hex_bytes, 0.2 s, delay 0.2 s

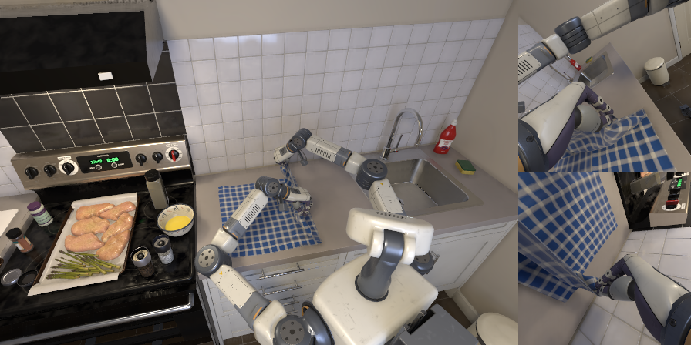R 110 816 1098, 17 83 54, -96 26 -9, 0, tips 14 39 126, 25 48 125, 6 52 127, -10 43 56, -22 42 51. L 170 815 765, 26 96 5, -93 26 -26, 0, tips 14 -38 125, 23 -50 126, 7 -51 126, -10 -43 56, -22 -42 51. Base. Camera 1878, -1 62 78, 100 2 0

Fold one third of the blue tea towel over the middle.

81D8EC8178967A67A2FFF8008008008008008008008008008008008008008008007F08E48278CE7FE803FFF800800800800800800800800800800800800800800800800800800
